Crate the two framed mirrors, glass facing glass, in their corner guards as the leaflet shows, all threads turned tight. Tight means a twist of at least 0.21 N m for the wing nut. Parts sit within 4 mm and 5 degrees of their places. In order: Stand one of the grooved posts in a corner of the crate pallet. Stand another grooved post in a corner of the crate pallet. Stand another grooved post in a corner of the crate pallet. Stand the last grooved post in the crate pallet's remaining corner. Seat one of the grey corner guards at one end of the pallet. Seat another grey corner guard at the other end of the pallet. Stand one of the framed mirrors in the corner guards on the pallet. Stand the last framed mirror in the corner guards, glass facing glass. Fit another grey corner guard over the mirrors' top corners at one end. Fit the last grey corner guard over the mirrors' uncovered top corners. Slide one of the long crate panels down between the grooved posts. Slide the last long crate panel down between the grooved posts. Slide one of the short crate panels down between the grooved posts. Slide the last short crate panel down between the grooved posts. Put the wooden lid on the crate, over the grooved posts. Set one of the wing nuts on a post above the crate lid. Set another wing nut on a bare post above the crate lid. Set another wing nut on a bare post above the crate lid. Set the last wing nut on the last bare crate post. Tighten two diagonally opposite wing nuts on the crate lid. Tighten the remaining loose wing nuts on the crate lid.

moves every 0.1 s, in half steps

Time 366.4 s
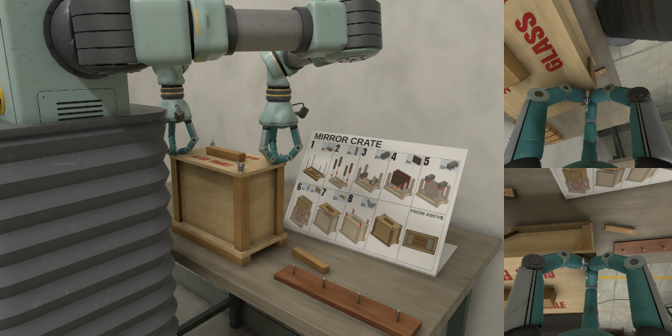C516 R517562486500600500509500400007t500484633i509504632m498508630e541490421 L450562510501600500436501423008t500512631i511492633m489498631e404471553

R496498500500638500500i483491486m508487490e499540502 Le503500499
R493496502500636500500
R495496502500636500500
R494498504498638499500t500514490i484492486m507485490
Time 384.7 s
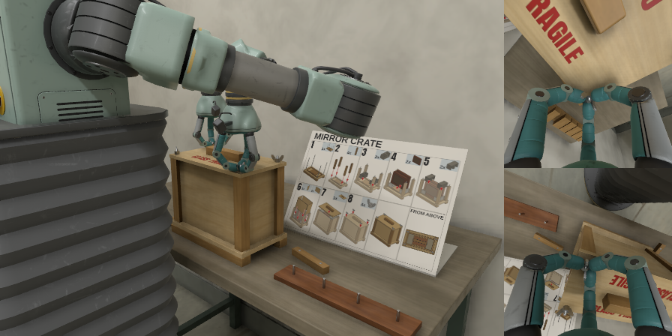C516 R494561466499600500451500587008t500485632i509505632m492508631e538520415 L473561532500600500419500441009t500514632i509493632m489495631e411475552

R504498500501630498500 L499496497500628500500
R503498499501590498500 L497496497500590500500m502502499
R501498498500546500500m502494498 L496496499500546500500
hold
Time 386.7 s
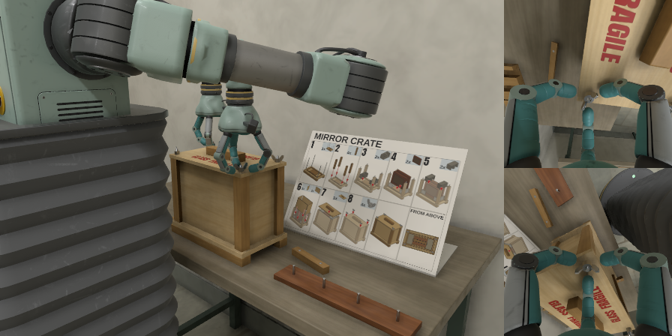C516 R494562466500600500401500511037t500473633i523514632m477513632e541512414 L473561532500600500501500400038t500527633i523487633m476486633e410477553

R499496497500366500500 L497498497500366500500m501500500
R499496497500366500500 L496496499500364500500
R499498497500366500500 L496498499502364501500
R499498497500366500500 L497498497502364501500
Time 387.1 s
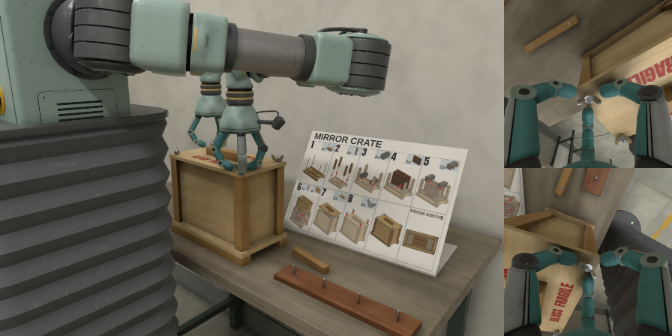C516 R495562465500600500425500434037t500473633i523514632m477513632e542503414 L472561532500600500574500433037t500527633i523487633m477486633e409481554

R499498497500366500500 L497498497503366499500
R499496497502366501500 L495498496501366498500
R499496497502366501500 L497498497501366498500
R501496498500366500500 L497498497500366500500
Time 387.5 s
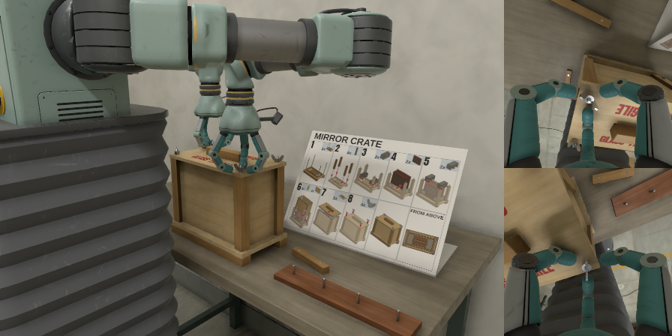C516 R495561465500600500497500400037t500473633i523514632m477513632e543496415 L472561532500600500600500508037t500527633i523487633m477486633e408485554

R501498498500366500500 L499496497500366500500
R500498500500366500500 L499496497500366500500
R500498500500366500500 L499498497500364500500
R500498500500366500500 L500498496500364500500
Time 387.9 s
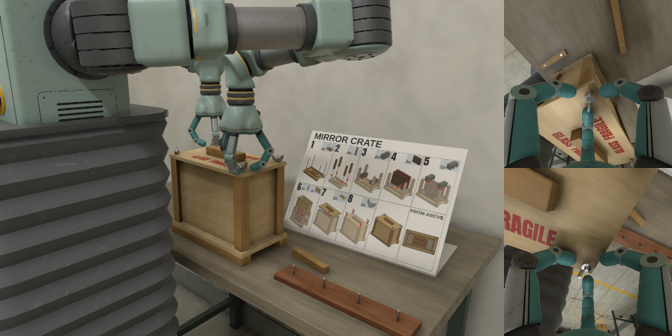C516 R495561465500600500571500430037t500473633i523514632m477513632e542489416 L472561531500600500561500579037t500527633i523487633m477486633e407489555

R498498499500366500500 L499498497500366500500
R498496499502366501500 L501498498500366500500
R497496501502366501500 L501498498500366500500
R497498501500366500500 L501498498500366500500
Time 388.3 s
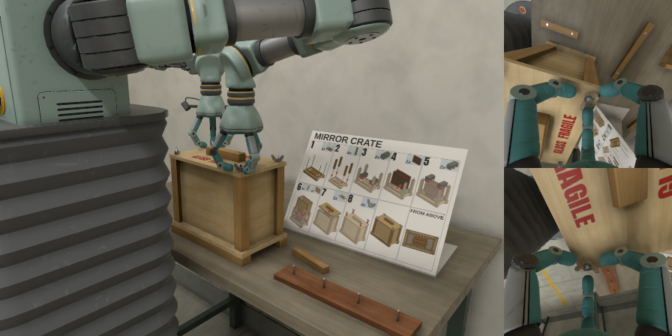C516 R495561466500600500600500504037t500473633i523514632m477513632e542482417 L473561531500600500484500599037t500527633i523487633m477486633e407494555

R497498501500366500500 L501498498500366500500
R498498499500366500500 L498498499500366500500
R498496499500366500500 L498498499500364500500
R496498499500364500500 L498496499500364500500
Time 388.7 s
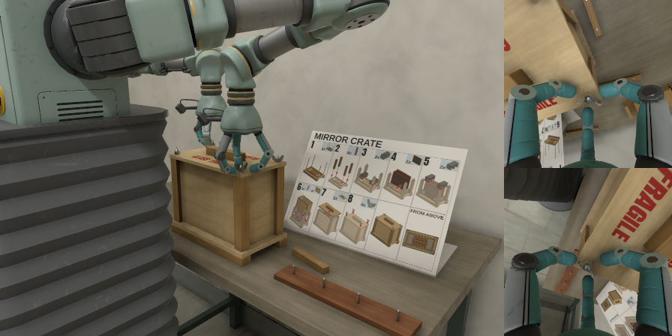C516 R495561466500600500565500576037t500473633i523514632m477513632e540476419 L473561532500600500417500555037t500527633i523487633m477486633e406500555

R496496500500364500500 L498498499500366500500
R496498499500372500500 L500498500500374500500
R498498499500412500500 L498498499500412500500
R498498499500456500500 L498498499500454500500
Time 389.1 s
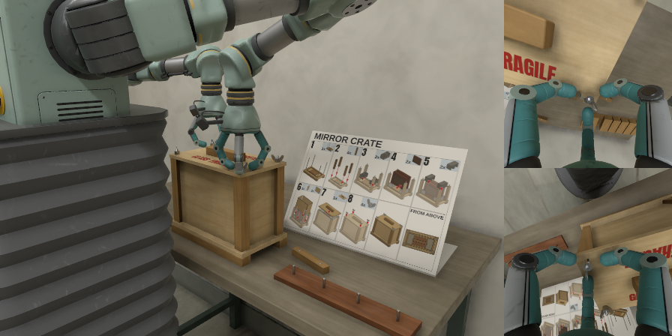C516 R495561466500600500503500600037t500473633i523514632m477513632e538471421 L473561532500600500400500491037t500527633i523487633m477486633e406506554

hold
hold
hold
Rt500504500i497498500m503498500 L501498498t500496500i496502500m504502500
R498496499t500505500i496498500m504498500 L501496498500502500500t500495500i496503500m504503500
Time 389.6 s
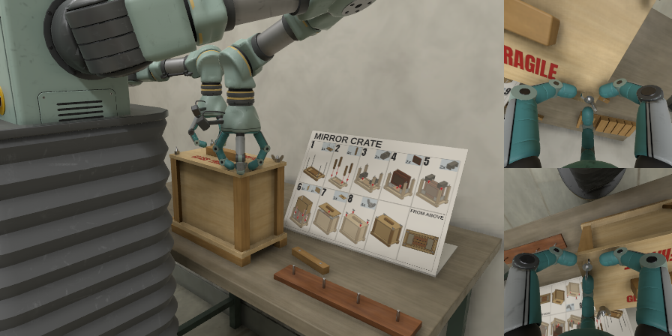C516 R495561466500600500500500600034t500475633i522513632m478512632e538470421 L473561532500600500401500488034t500525633i522487633m479487633e406507554

Ri496498500 Li496503500m504503500
R498496499500502500500t500503500i496498500m504498500 L498496499500504500500t500496500i496503500m504503500
R498498499500504500500t500503500i496497500m504498500 L498498499i496502500m505503500
R498498499500508500500t500503500i496497500m504498500 L498498499500506500500t500497500i495502500
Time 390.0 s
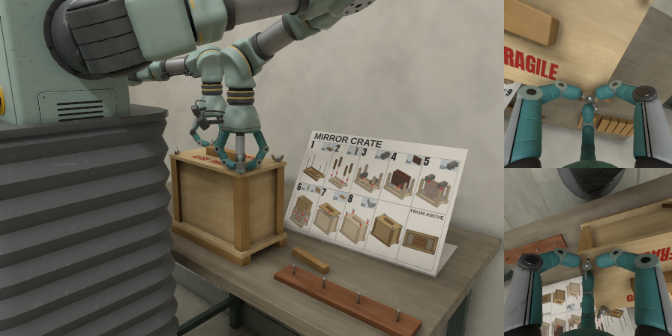C516 R495561466500600500502500600024t500480633i517510632m483510632e538470421 L473561532500600500401500490023t500520633i517490633m484491633e407506554

R499498497501514498500t500503500i496497500m500500501 L499498497500512500500t500496500i495502500m505503500
R497498497501524498500t500504500i496498500m499500500 L499498497500524500500t500496500i496503500m505503500
R497498497500548500500t500504500i496498500 L499496497500550500500t500496500i496503500m505503500
R499498497500576500500t500504500i496498500 L497496497500576500500t500500499i500501500m505503500
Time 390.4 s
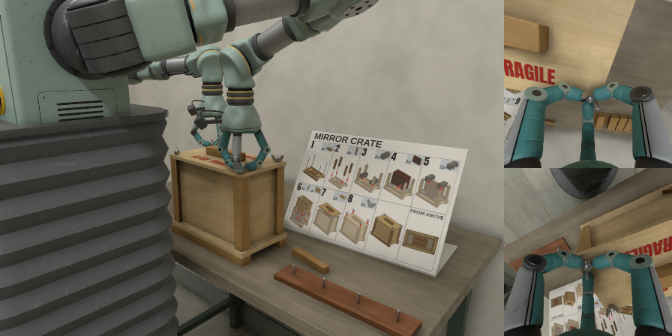C516 R495561466500600500522500598019t500484633i513508632m482511633e538471421 L474561532500600500400500510014t500517633i513491634m489494633e407505554

R501498498500604500500t500504500i496498500 L497498497500604500500t500501499m505503499
R501498498500622500500t500499500i496498500 L495498496501622498500m505503499
R499498497500632500500t500501499i498499499m502499499 L495498496500632500500t500496498i495504497m503501497
R499498497500636500500t500504496i494497495m506496496 L493498497500636500500t500493497i491507494m506503495
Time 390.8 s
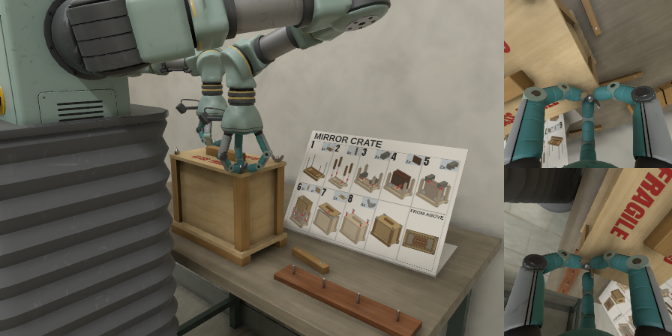C516 R495561466499600500582501558017t500484633i511506633m483510632e540477418 L473561531500600500433500574012t500517632i513491633m492495633e407500555

R499498497501636498500t500508495i492495493m509495494 L494498498500636500500t500491495i488509491m508505492
R499498497501638498500t500508495i491495493m509495495e508532490 L494496498500638500500t500492496i491508493m508505493
R499496497501638498500m506497497 L494496498500638500500t500492496i495507495m509506493
R499496497500638500500t500508495i491494493 L494496500500638500500i495507496
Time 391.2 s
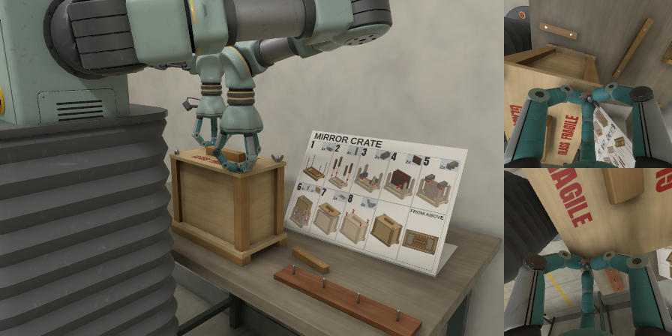C516 R495561465500600500598500478011t500485632i511506632m488506629e542483417 L473561531500600500510500599008t500515632i508493631m492495632e407494555

R499496497500638500500m504498498 L493496502498636499500
R499496497500638500500 L495496502500636500500m509507493
R499496497500638500500 L495496502500636500500
R497496497500638500500 L497496503500638500500
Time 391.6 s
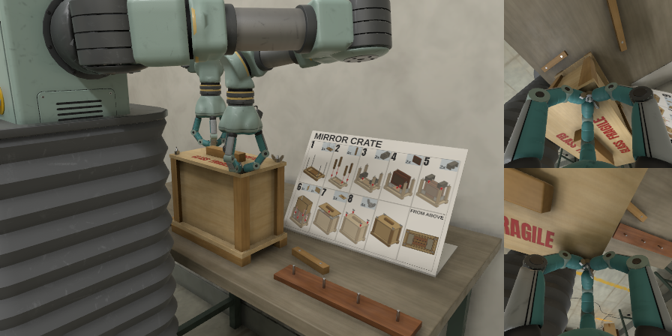C516 R495561465500600500549500413011t500485632i511506632m488506630e542490415 L472561531500600500580500559008t500515632i508493632m492495633e408489555

R497498497500638500500 L497496503500638500500
R497498497500636500500 L499498504501638498500
R497498497500636500500 L499498504501636498500
R497496497500638500500 L500498504500636500500m509508492
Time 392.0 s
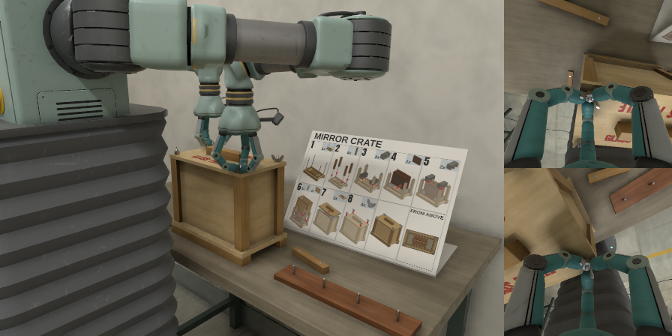C516 R494561465500600500468500405011t500485632i511506632m488506630e543497414 L472561532500600500598500480008t500515632i508493632m492495633e408484554

R499496497500638500500 L501496503500636500500
R499496497500638500500 L503496503500638500500
R499498497500638500500 L504496501501638498500i496508496
R497496497500638500500i492492493 L504496500500638500500
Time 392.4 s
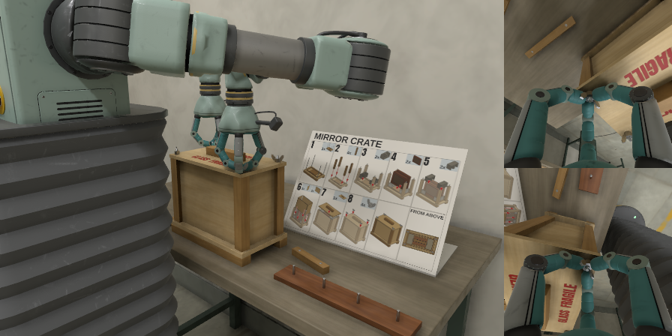C516 R494562466500600500408500461011t500486632i510507632m487506630e542505414 L472561533500600500551500414008t500515633i508493632m492495633e409480554

R496496499500636500500 L505496498500638500500
R496496499500636500500 L505498498500638500500
R499496497500636500500 L504498495498638499500
R499496497500638500500 L504496495498638499500
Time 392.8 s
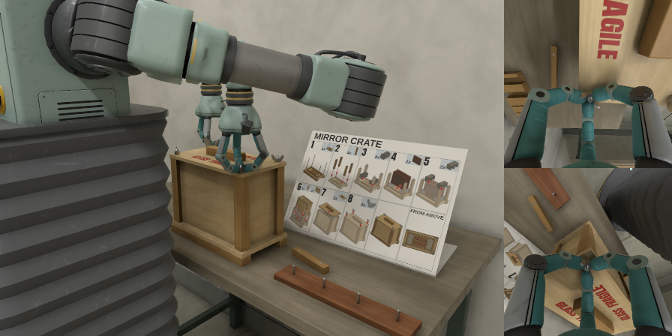C516 R495562466500600500409500542011t500486632i510507632m488506630e540513414 L473561533500600500470500405008t500515633i508493632m492495633e410477552

R499496497500638500500 L502496494500638500500
R499498497500638500500 L503498493500638500500
R499498497500636500500t500507496i492491493 L501498492500638500500i497508496m508508491
R499498497500628500500 L501498492500630500500
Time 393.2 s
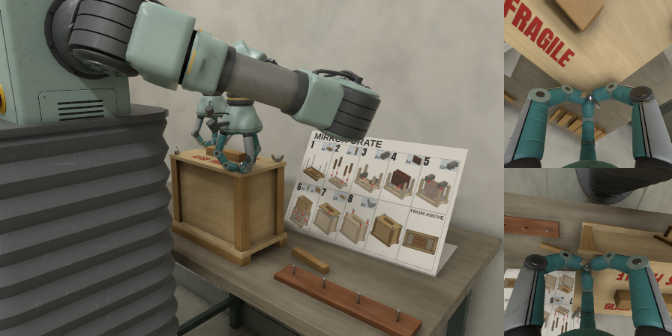C516 R495562466500600500471500596011t500486632i510507632m488506630e538521414 L473561533500600500409500459008t500516633i508493632m492495633e411474551

R499496497500590500500 L498498493500590500500
R496496499500546500500 L498496495500546500500
Rt500506497i494491494m502500499
Rt500505497i495492494m501501499 Lt500492495i498508497
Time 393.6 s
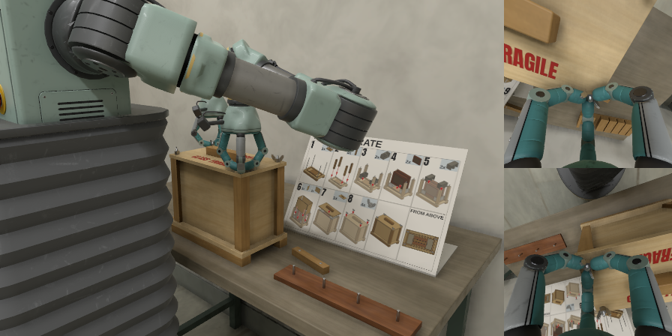C516 R495562466499600500501500600011t500486633i511506632m488506630e537524414 L474561532500600500401500488008t500516633i508493632m492495632e412473551

Rt500506496i493491493m502501499
Rt500505497i494494495m502500499 Lt500494496i498504498m506506493
R496496499500494500500t500502499i498498499m501500500 L496496494500494500500t500498499i499502499m502502498
R495496496500490500500t500499500i501500500m499500500 L495498496500490500500t500501500i500499500m499500500
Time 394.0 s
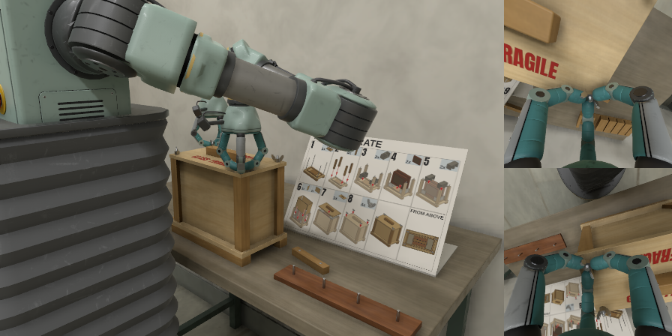C516 R495562466499600500499500600011t500486633i511507633m488506630e537524414 L474561532500600500401500487009t500516633i509493632m492495632e412473551

R495496496500486500500t500498500i502501500m498501500 L495498496500486500500t500502500i502499500m498499500
R494498498501482498500t500496500i503501500m497502500 L495498496500482500500t500503500i503499500m497499500
R496498499501476498500t500495500i504502500m496502500 L495498496500476500500t500504500i505498500m496498500
R496498499501464498500t500488500i511506500m489507501 L497498497500464500500t500512501i514494500m486492499
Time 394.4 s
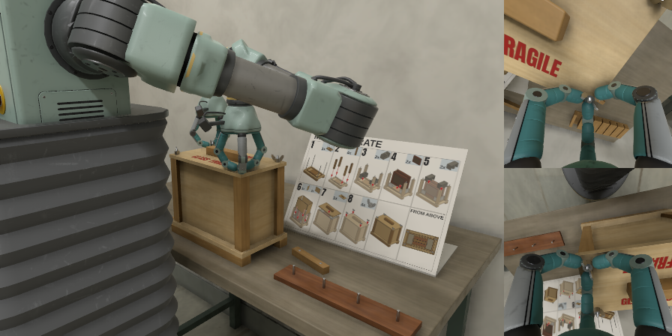C516 R495562466500600500488500599020t500481633i514508633m484507630e537523414 L473561532500600500403500475017t500520633i511490632m488493633e412473551

R498498499500442500500t500491500i509505500m488509502 L496498499500442500500t500508500i516494500m484491499
R498498499500420500500m489509502 L497496501500420500500i514495500m489494499
R498498499500394500500t500499500m498502502 L497498501500396500500t500500499i505499500m496498500
R496496499500376500500m502499501 L497498501500380500500i499501501
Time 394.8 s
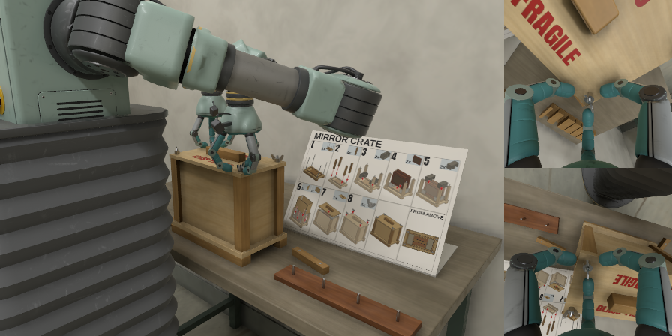C516 R495562466500600500440500580039t500473633i522513633m474516633e539519414 L473562532499600500428499431040t500527633i525486632m476486632e411475551

R497496497500364500500 L496498500501370498500m501501501
R497496497500362500500 L496496500501366498500
R497498497500362500500 L494498498500364500500
R497498497500362500500m501499500 L497498497500364500500m501500500
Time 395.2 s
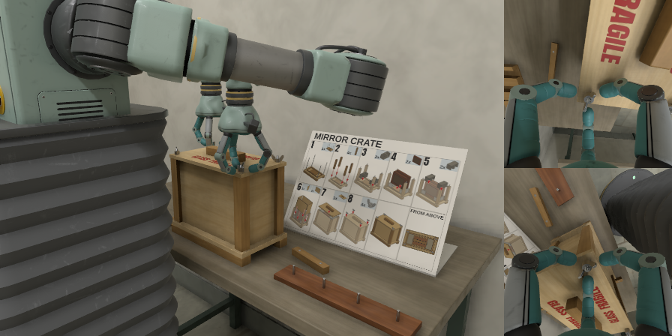C516 R494562465500600500400500509037t500473633i523513633m476514633e541511414 L473561532500600500501500400037t500527633i523487633m476487633e410477553

R497498497500360500500 L496498499502366501500
R499496497500360500500 L496496499502366501500
R499496497500360500500 L496498499500366500500
R499496497502360501500 L497498497500364500500
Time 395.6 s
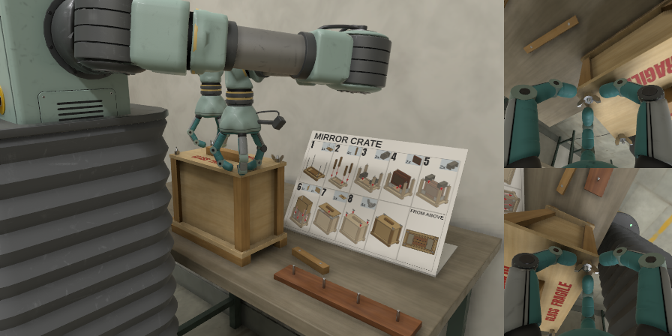C516 R495562465500600500428500430037t500474633i523513633m477513633e542502414 L473561532500600500574500433037t500527633i523487633m477486633e409481554

R499498497502360501500 L497498497500366500500
R501498498500362500500 L497498497500366500500
R501498498501362498500 L497496497501366498500
R501496498500360500500 L497498497502364501500
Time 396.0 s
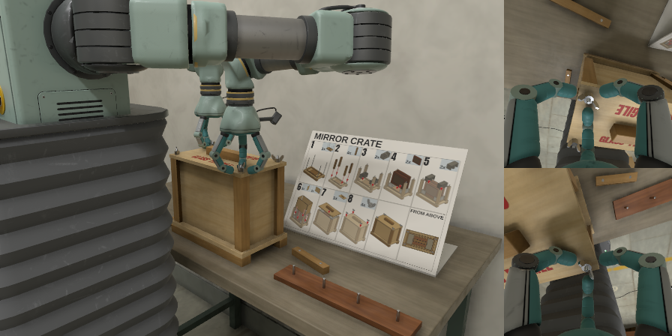C516 R495562465500600500505500400036t500474633i523513633m477513633e543495415 L472561532500600500600500508037t500527633i523487633m477486633e408485554

R499496497500360500500 L498498495500364500500
R500496500500360500500 L500498496500366500500
R500498500500360500500 L499498497500366500500
R500498500500360500500 L499496497500366500500
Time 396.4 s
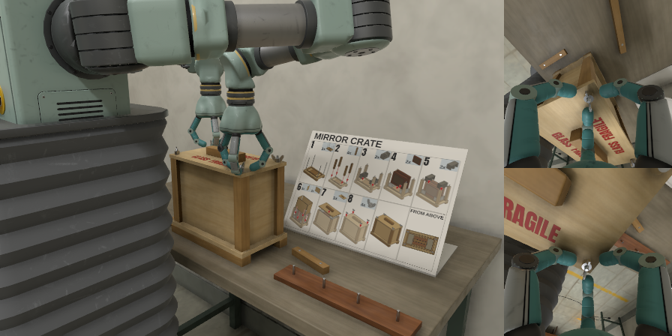C516 R495562465500600500579500439036t500473633i523513633m477513633e542487416 L473561531500600500562500579037t500527633i523487633m477486633e407489555

R498498499500362500500 L501498498500364500500
R498498499500362500500 L501498498500366500500
R497498501500360500500 L501498498500366500500
R497496501500360500500 L498498499500366500500
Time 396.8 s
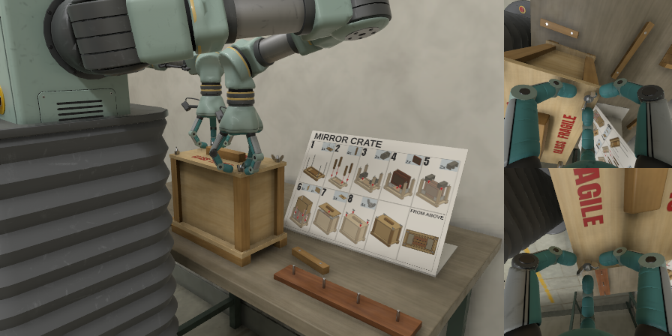C516 R495562465500600500598500519036t500474633i523513633m477513633e541480418 L473561531500600500484500599037t500527633i523487633m477486633e407495555

R497496501500360500500 L498498499500366500500
R498496499500368500500 L498498499500366500500
R498498499500408500500 L500498500500366500500
R498498499500454500500 L500496500500364500500
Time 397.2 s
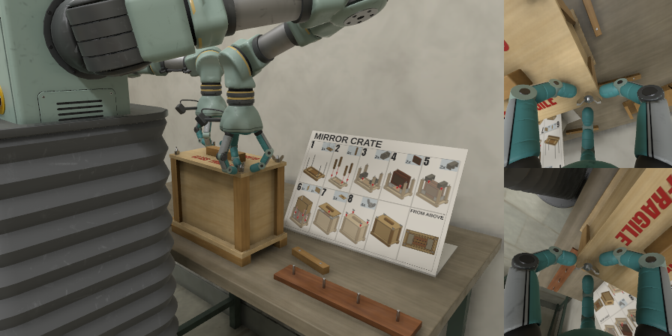C516 R495561466500600500562500578036t500474633i523513633m477513633e540475419 L473561532500600500417500555037t500527633i523487633m477486633e406500555

L500498500499364502500
L498498499500372500500
L498498499500412500500
L499498497500456500500
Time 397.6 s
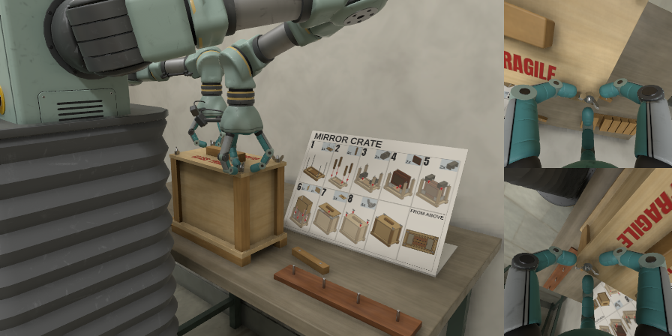C516 R495562466500600500560500580036t500474633i523513633m477513633e540474419 L473561532500600500400500490037t500527633i523487633m477486633e406506554

hold
hold
hold
R496498499500548500500t500504500i496498500m504498500 Lt500496500i496502500m504502500
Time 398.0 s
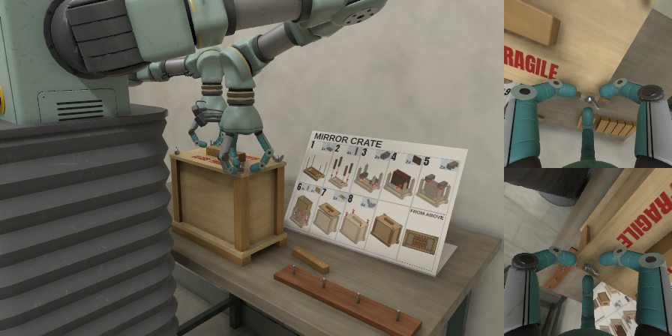C516 R495561466500600500561500579036t500474633i523513633m477513633e540474419 L473562532500600500401500488037t500526633i523487633m477486633e407507554

R496498499500588500500t500505500i495497500 Lt500495500i495503500m504503500
R499498497500584500500m505498500 Lm504503500
R499498497500546500500t500504500i495497500m505497500 L499496497500502500500t500497500i495503500m504503500
Rt500503500i495497500m504497500 Lt500497500i495503500m504502500
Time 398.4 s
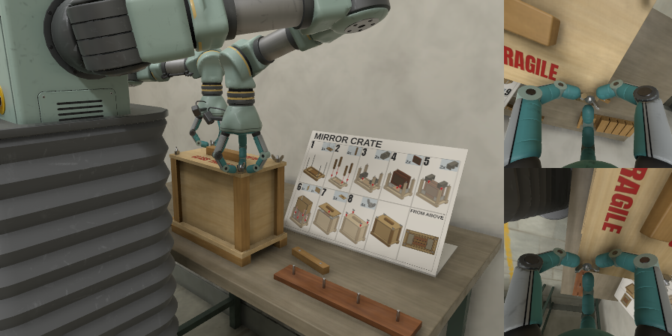C516 R495561466500600500588500547024t500479633i517510633m483510633e540478418 L473561532500600499401500489025t500521633i517490633m482490633e407507554

Rt500503500i495497500m504497500 Lt500497500i495503500m504502500
R496498499500502500500t500504500i500500499m505497500 L498498499502502501500t500497500i497501500m505502500
Rt500504500 Lt500496500i500500499m504503500
R497498497500504500500t500504500m505498500 L498498499500504500500t500496500m504503500
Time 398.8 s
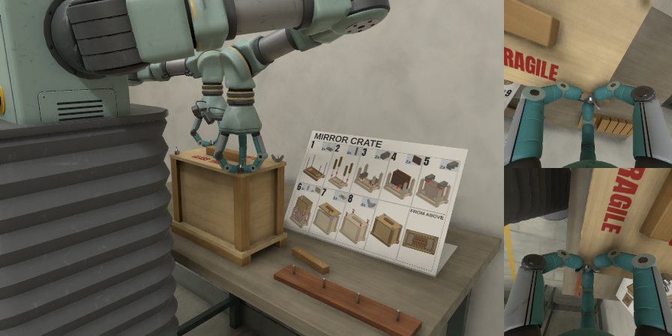C516 R495562466500600500589500546017t500483633i517509633m487507633e540478419 L474561532499600500401499490018t500517633i515491633m487492633e407506554

R499498497500506500500t500505500m505497500 L498498499500506500500t500496500m504503500
R499498497500516500500t500499500m505497500 L498498499501518498500t500501500m505502500
R498498499500532500500t500503497i494497497m505497496 L499496497501534498500m505502500
R500498500500566500500t500507494i488494493m510494491 L499498497500572500500t500497498i496503497m503502497
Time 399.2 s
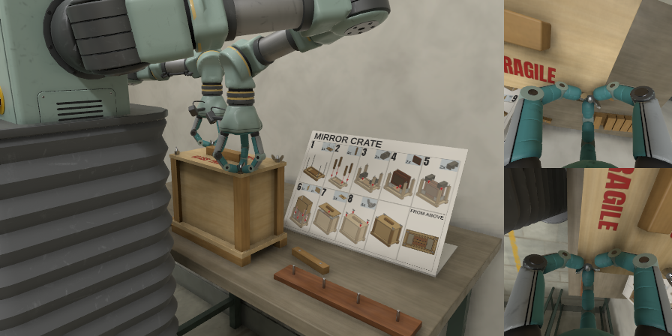C516 R495562466500600500594500534014t500485632i517508633m490506633e541479418 L474561532500600500400500504016t500518633i516490633m490495634e407506554

R499498497500600500500t500509494i486493491m512493489 L498498495500608500500t500491495i489507493m508505492
R499498497501622498500 L496496494500632500500t500488494i487509491m511506490
R499496497501628498500i489496493 L495496496500640500500
R501496498501630498500t500508495i490499495m513492489 L495494496500642500500t500489493i488509490m512507490
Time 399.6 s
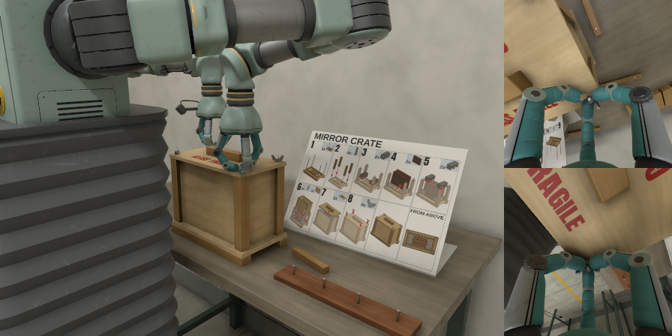C516 R495562465500600499593500464010t500487631i513504630m490506632e542484417 L473562531500600501432500573010t500515632i510491631m492494632e407500555

R501496498502630501500t500509494i488499493m514491487 L495494496500644500500t500488492i488511490m513509489
R499496497502630501500t500510493i487498492m516490486 L493494495500644500500t500487491m513511487
R500496496500630500500 L493494495499642502500i492510493
R500496496500630500500i487499492m516489485 L494494498499642502500i493510493m513512487
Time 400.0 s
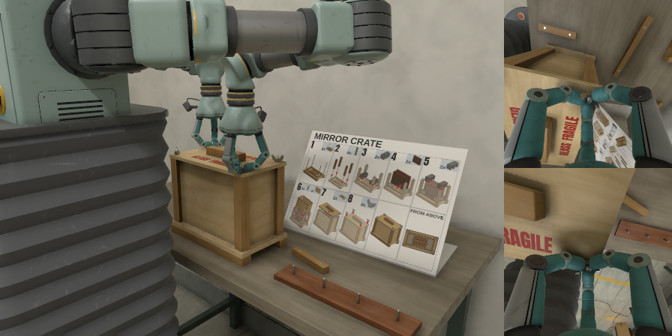C516 R495562465499600500539500408009t500487631i513504630m490506632e543491415 L473562531500600500512500599008t500514632i509492630m492494632e407494555

R500496496501630498500 L494494500500642500500
R500496496501630498500e500534496 L496494500500644500500
R500496496500630500500 L495494502500644500500
R500496496500632500500 L497496503500642500500
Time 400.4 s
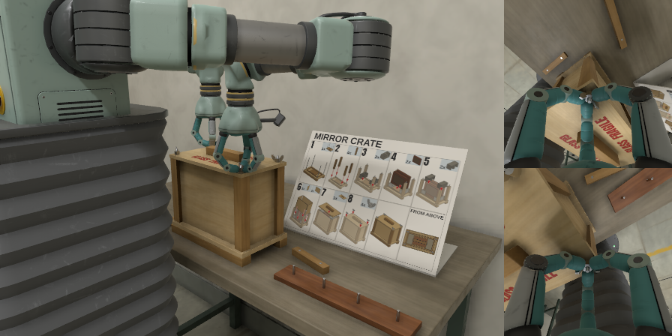C516 R495562465500600500462500407009t500487631i512504630m490506632e543497414 L472562531499600500584501554008t500514632i509492630m493494632e408488555

R498496495500632500500i487500492m515489486 L497496503501642498500m512513486
R498496495498630499500 L499496504501642498500
R497496497500630500500 L500496504501644498500
R497496497500630500500 L501496503500644500500t500487490i494510493
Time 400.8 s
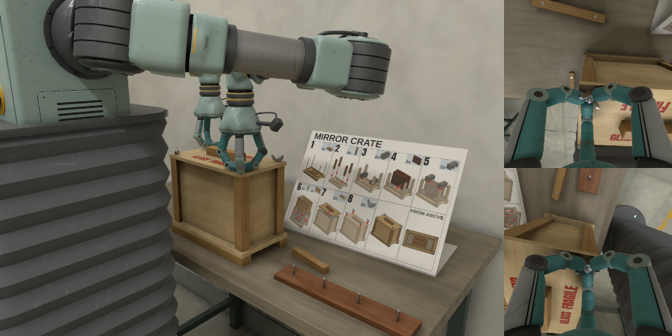C516 R495562465500600500407500463009t500487631i512505630m489506632e542505414 L472562532500600500595500470008t500514632i509492630m493494632e408484554

R497496497500626500500 L503496503501644498500
R497496497498608499500 L504496501501642498500
R497496497498586499500 L504494500501644498500i495510494m512514486
R497496497500570500500 L504494500500644500500
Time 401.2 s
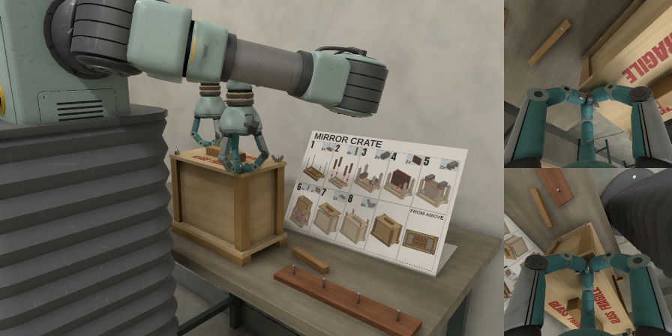C516 R495562466500600500403500525009t500487631i511505630m489506632e541511414 L472562532500600500538500408008t500515632i509492630m493494632e409480553

R497496497500564500500i488500493m516488485 L505496498500644500500
R497496497500564500500t500508494i490501495m514489487 L506496496500644500500
R497496497498564499500t499507495i492502496m512490489 L506494496498644499500i496510495m511514486
R497496497500564500500t499508494i491502495m513489487 L505494493498644499500
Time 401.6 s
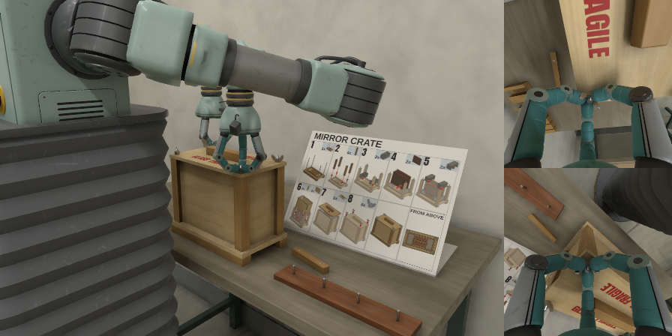C516 R495562466500600500420500561009t500487631i511506630m489506632e540515413 L473562533500600500454500411008t500515632i509492630m492494632e410476552

R496496499500564500500t499509494i490500494m517487484 L503496493498644499500
R496496499500564500500t499508494i491501495m516488485 L503496493501644498500i497510496
R496496499500564500500t499506496i494503498m513490489 L501496492500636500500
R496496499500564500500t499507495i493502496m513489488 L499496491500594500500
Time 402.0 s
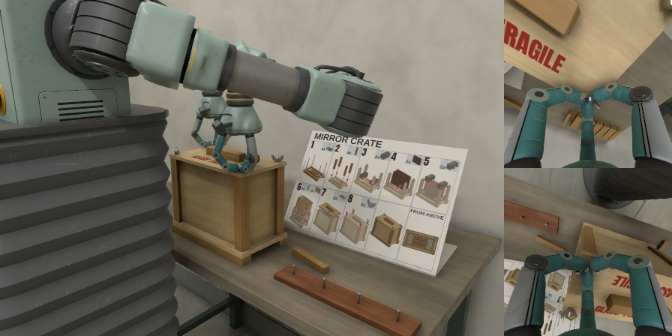C516 R495562466500600501450499587009t500487631i511506631m489506632e539519414 L473562532500600500403500475008t500515632i508493630m492495632e412474551

R498496499500562500500t499508494i491501495m516488485 L498496493500548500500t500486489i499510496m511514485
R498496499498562499500t499507495i493502496m515488486
R498496499498564499500i494503497m514489487 L498496495500504500500
R498496499500564500500t499506496i495503498m512490489 Li500510497
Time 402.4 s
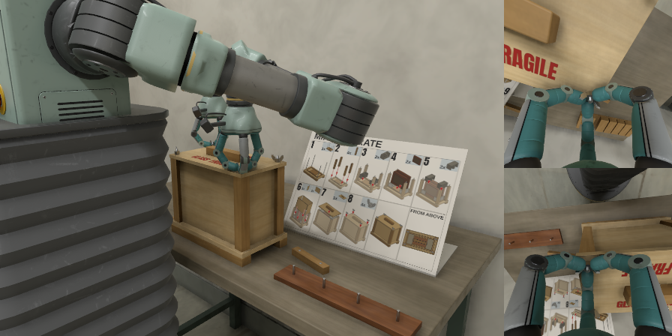C516 R495562466500600500487500599009t500487631i512506631m489506632e538522414 L474562532500600500401500488008t500515632i508493630m492495632e412473551

R498496499500560500500t499506496m513489488
R496496499500542500500t499506496m514489486
Rt499507495i491502496m516488484
Rt499508494i490501495m517487483 Li501509498m511515485
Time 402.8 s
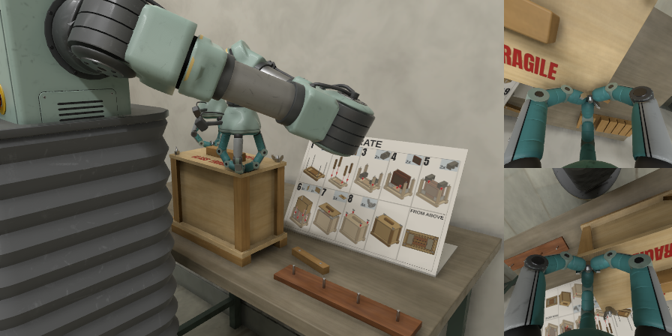C516 R495562466500600500510500599009t500488631i512506631m489506632e536526414 L474562532500600500401500488008t500515632i509493630m492495632e412473551

R496496499t499509493i488501493m519487481
R496496499500500500500i488501494m518487483
Rt499509493i489501494m516488484
Rt499507495i492501496m512490489 L498494495500498500500t500489492i499504499m510509490
R498496499500492500500t500502499i497500499m505496497 L496494494500494500500t500496498i500502500m503504497
R498496499500486500500t500499500i501500500m499500500 L496494494500486500500t500501500i501500500m499500500
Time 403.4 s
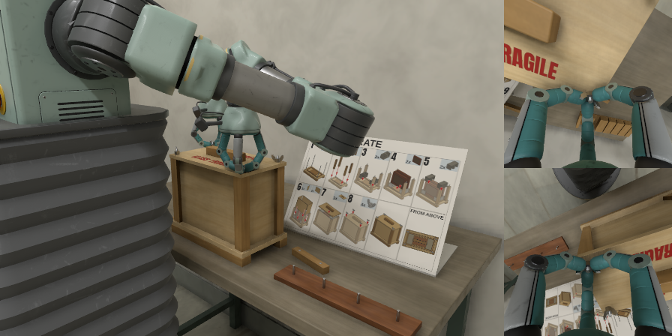C516 R495562466500600500508500600010t500487631i512505631m489505632e536527414 L474562532500600500401500486008t500515632i508492631m492495632e412473551

R498496499500480500500t500498500i502501500m498501500 L496496494500482500500t500503500i502499500m498499500
R498496499500480500500t500497500i503502500m497502500 L496496494500480500500t500504500i503499500m497498500
R498496499500480500500t500496500i504503500m497502500 L496496494500480500500t500506500i504498500m496498500
R499496497500480500500t500488501i510507501m490507500e506486500 L496494494499478502500t500514502i512495501m486493501
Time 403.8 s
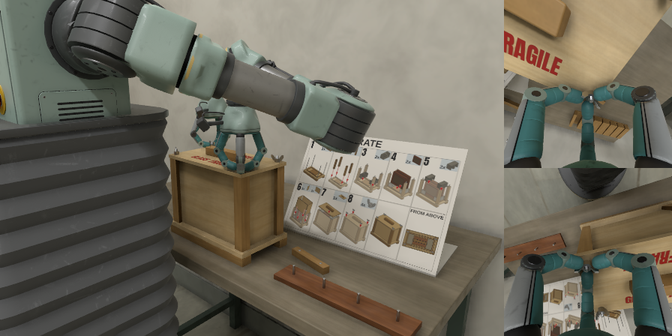C516 R495562466500600500497500600018t500483632i516507631m485507632e536525414 L474562532501600500403501475015t500518632i512491631m489493632e412474551

R499498497500476500500t500486502i508506502m491506500 L496494494499474502500t500516502
R499498497500468500500t500487502 L496496494499466502500t500515502i509497502
R499498497500446500500t500497500 L499498497500444500500t500509500
R499498497500422500500 L497500501500420500500
